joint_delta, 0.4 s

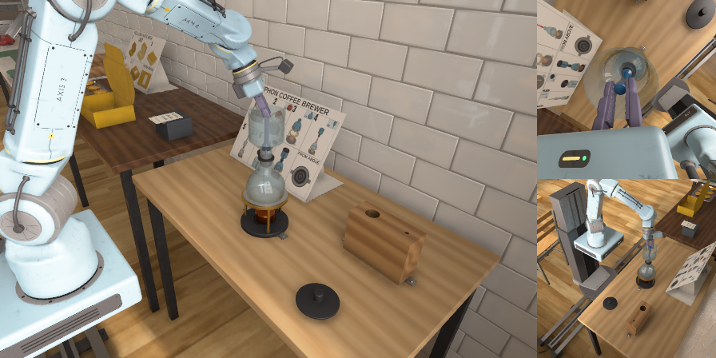R joints 35 18 42 103 -56 61 -129, 564 -70 340, 31 -29 -90, -67 -74 1, 14. Torso joints 492. Camera 36 -697 641, 56 65 -51, 76 -64 2

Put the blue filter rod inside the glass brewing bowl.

R502508503512489487521486
